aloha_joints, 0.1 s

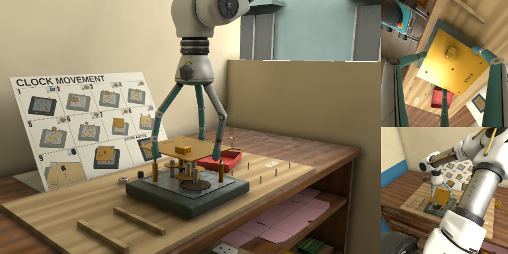R joints 134 17 -121 113 119 -63 79, 527 7 118, 0 0 -100, 100 -1 0, 137, tips 0 -57 200, 72 43 200, -73 43 200. Torso joints 256. Base. Camera 31 577 320, 65 -73 -20, -75 -67 0
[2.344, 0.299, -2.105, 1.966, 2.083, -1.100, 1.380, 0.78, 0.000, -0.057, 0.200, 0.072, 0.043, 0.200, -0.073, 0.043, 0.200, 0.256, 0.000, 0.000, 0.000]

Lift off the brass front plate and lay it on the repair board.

[2.350, 0.236, -2.066, 1.928, 2.114, -1.112, 1.411, 0.70, 0.000, -0.051, 0.200, 0.033, 0.034, 0.203, -0.033, 0.034, 0.203, 0.256, 0.000, 0.000, 0.000]
